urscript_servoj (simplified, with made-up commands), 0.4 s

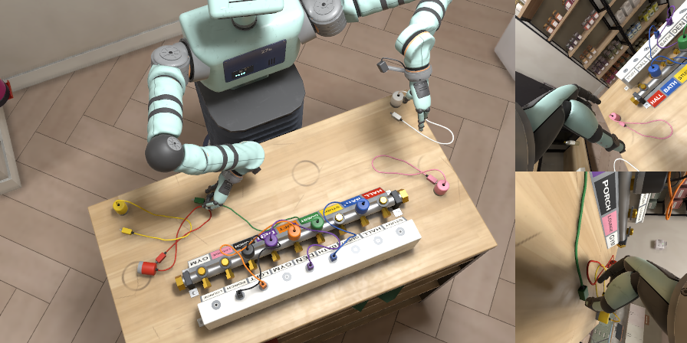R joints 109 45 -121 126 -148 128 -108, 359 -265 38, -37 -60 -71, 85 -53 0, 20, tips 13 17 105, 13 62 105, 5 37 62. L joints 94 100 -60 122 118 -91 76, 443 309 278, 0 0 -100, -100 0 0, 52, tips 12 5 105, 13 -83 105, 6 -37 62. Torso joints 255. Base. Camera 970 -275 1572, -38 11 -92, 37 93 -4
right: servoj([1.9074, 0.7853, -2.1095, 2.2027, -2.5856, 2.2295, -1.8792])
right: rq_move(192)
right: set_thumb([0.013, 0.017, 0.105])
right: set_index([0.013, 0.062, 0.105])
right: set_middle([0.005, 0.037, 0.062])
left: servoj([1.6444, 1.7432, -1.0464, 2.1270, 2.0523, -1.5878, 1.3193])
left: rq_move(90)
left: set_thumb([0.012, 0.005, 0.105])
left: set_index([0.013, -0.083, 0.105])
left: set_middle([0.006, -0.037, 0.062])
set_torso([0.255])
set_base([0.000, 0.000, 0.0000])

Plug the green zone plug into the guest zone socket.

right: servoj([1.8733, 0.7919, -2.1402, 2.2108, -2.6132, 2.2111, -1.8541])
right: rq_move(217)
right: set_thumb([0.013, 0.022, 0.105])
right: set_index([0.013, 0.057, 0.105])
left: rq_move(89)
left: set_thumb([0.012, 0.006, 0.104])
left: set_index([0.013, -0.084, 0.105])
